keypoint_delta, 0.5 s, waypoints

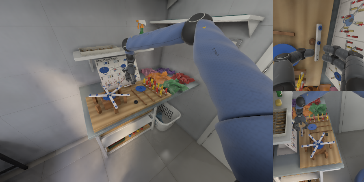R -57 455 798, -3 100 5, -56 -6 83, 23, tips 0 -23 159, 15 22 160, -15 22 160. Base. Head -10 35. Camera 514, 0 58 82, 100 0 0

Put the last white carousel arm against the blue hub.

R502508502503500498499499506t500500500i500500500m500500500 B500500500 E501500
